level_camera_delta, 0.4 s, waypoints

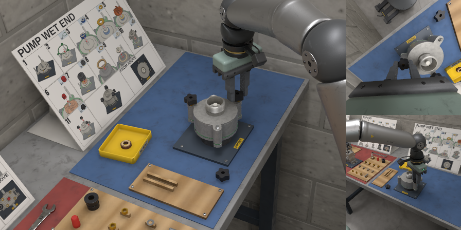R 101 736 988, 0 100 0, -85 0 -52, 28. Camera 1714, -5 62 78, 100 8 0

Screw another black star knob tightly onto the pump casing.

R500500500500500500510
